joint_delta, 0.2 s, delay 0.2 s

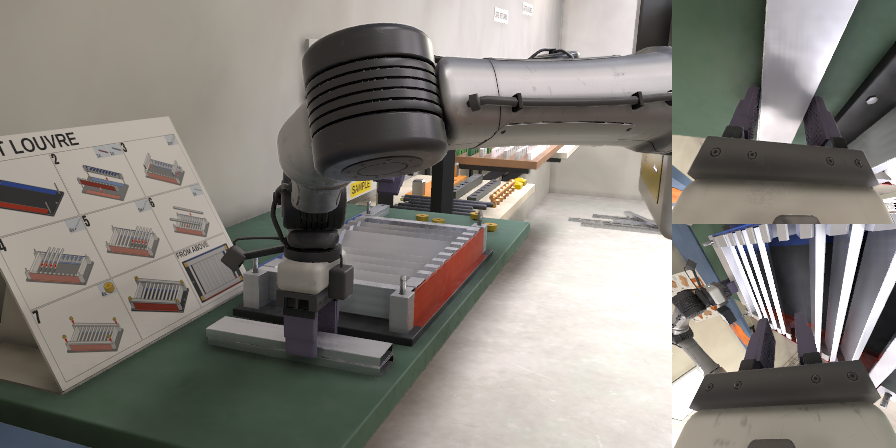R joints 91 65 -101 110 123 -49 35, 488 -235 148, 8 70 -71, -8 -70 -71, 27. L joints 93 42 -115 110 84 -67 64, 476 198 25, 0 0 -100, -7 -100 0, 55. Torso joints 268. Base. Camera 199 1008 365, 29 -93 -23, -95 -30 2

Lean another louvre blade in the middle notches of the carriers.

L500500500500500500500485 B500500500
